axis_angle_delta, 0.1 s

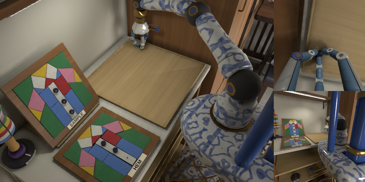R 670 -164 21, 0 0 -100, 9 100 0, 15, tips 0 -14 146, 14 8 146, -14 8 147. Base. Camera -59 680 845, 46 -51 -73, -75 -66 -1

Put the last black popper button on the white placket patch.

position: -0.1 0.0 1.2; rotation: -0.43 0.77 0.47 0.1; gripper: 0.0; thumb: 0.0 0.4 -0.2; index: -0.6 -0.4 -0.3; middle: 0.6 -0.4 -0.3
base: 0.0 0.0 0.0
